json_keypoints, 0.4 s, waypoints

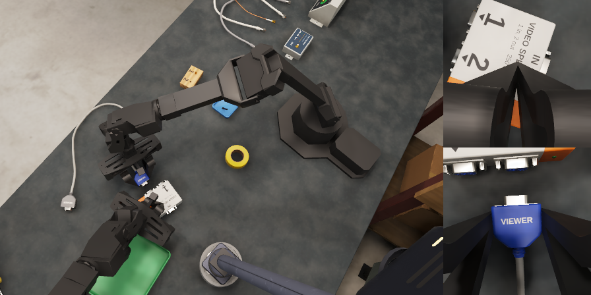R 294 -20 839, -32 9 -94, 20 98 3, 33. L 201 2 857, 4 -55 -84, -99 -12 3, 0. Camera 12 109 1763, 19 -34 -92, -74 -67 9
{"right": {"points": [332.0, -31.8, 952.2, 288.7, -46.3, 838.1, 299.1, 5.5, 839.8]}, "left": {"points": [195.6, 67.5, 957.0, 190.8, 0.7, 856.9, 210.6, 3.1, 856.4]}}

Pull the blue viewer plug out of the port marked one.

{"right": {"points": [322.4, -27.0, 950.4, 278.8, -40.3, 836.7, 288.0, 7.7, 838.1]}, "left": {"points": [196.2, 68.4, 957.4, 190.2, 2.3, 857.0, 210.0, 4.6, 856.3]}}
